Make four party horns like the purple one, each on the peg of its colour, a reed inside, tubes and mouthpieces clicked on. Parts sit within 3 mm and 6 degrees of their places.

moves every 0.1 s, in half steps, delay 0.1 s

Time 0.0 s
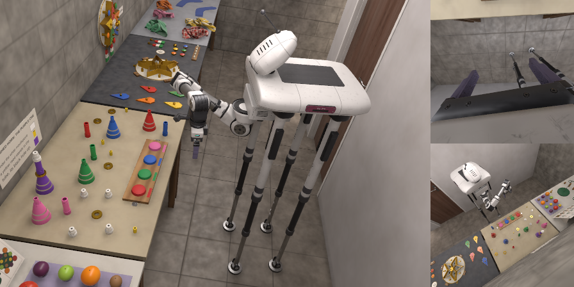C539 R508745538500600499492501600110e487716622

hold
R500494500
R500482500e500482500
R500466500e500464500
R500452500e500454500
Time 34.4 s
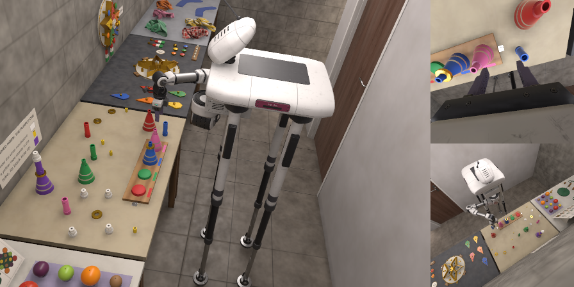C539 R459782642499600501517499598060e541735679

B500474501
B500479501
B500485501
B500491501
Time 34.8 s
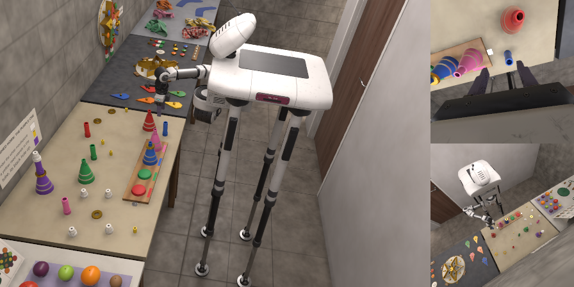C539 R460782653499600501517499599060e542735690

hold
hold
hold
R496490502
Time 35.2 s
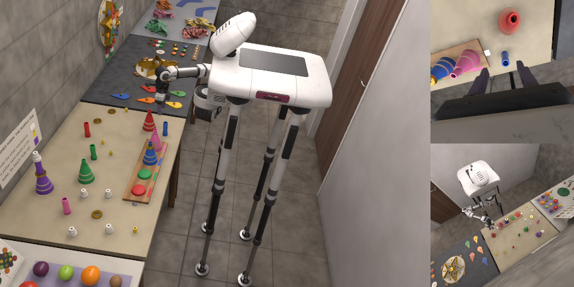C539 R460782655499600501517499599060e542735693

R488484508500504500500
R468492526500510500500
R449506541500514500486
R437514547500518500500
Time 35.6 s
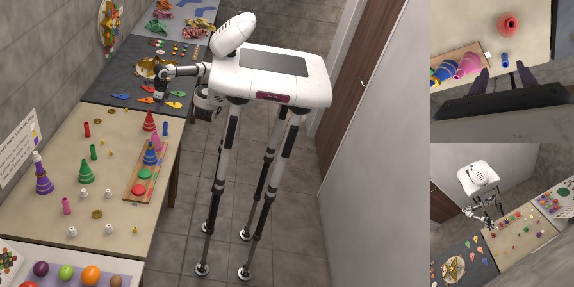C539 R457780657499600501520499598060e539734693

R437516547500518500500
R452518537500514500500
R468518526500510500500
R484520512
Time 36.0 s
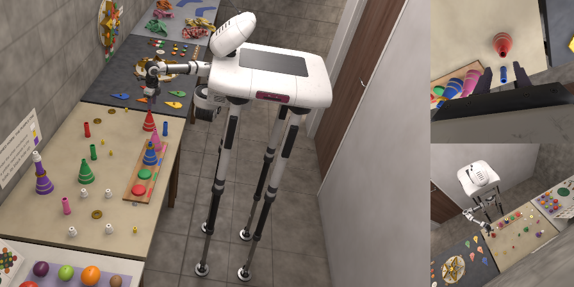C539 R445783666500600501532500595046e530734695

R494520504
R500514500
hold
hold
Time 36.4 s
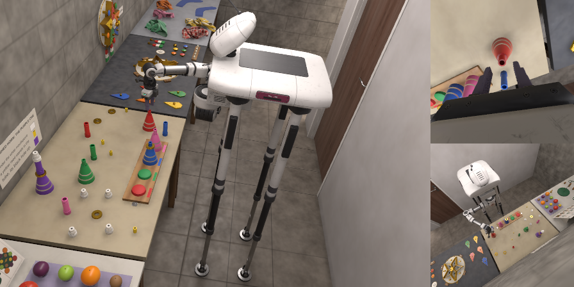C539 R443787668500600501534499594046e529736695

hold
R498520500
R496540502500500502500
R498546500
